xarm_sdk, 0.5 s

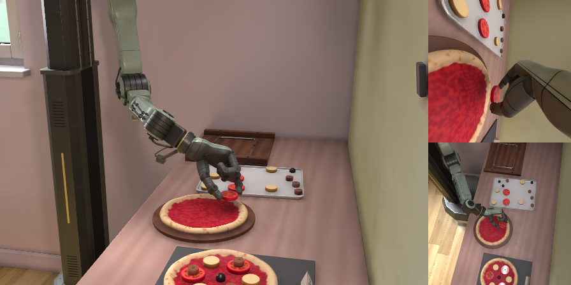R 533 -472 876, 50 -53 -69, 73 69 0, 28, tips 19 23 149, 20 88 150, 8 53 84, -13 48 76. Camera 703 -1716 1404, -16 94 -30, 99 17 0
arm.set_servo_cartesian([533.3, -471.5, 876.2, 179.7, 46.7, 133.1])
arm.set_gripper_position(206)
arm.move_thumb(19.3, 23.1, 148.5)
arm.move_index(19.9, 87.7, 149.7)
arm.move_middle(8.0, 52.5, 84.3)
arm.move_ring(-13.3, 48.5, 75.6)

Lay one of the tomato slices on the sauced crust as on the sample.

arm.set_servo_cartesian([512.4, -531.1, 861.6, 180.4, 46.4, 135.2])
arm.set_gripper_position(180)
arm.move_thumb(19.2, 25.4, 147.7)
arm.move_index(20.2, 85.4, 149.5)
arm.move_middle(7.9, 52.5, 84.3)
arm.move_ring(-13.3, 48.5, 75.5)
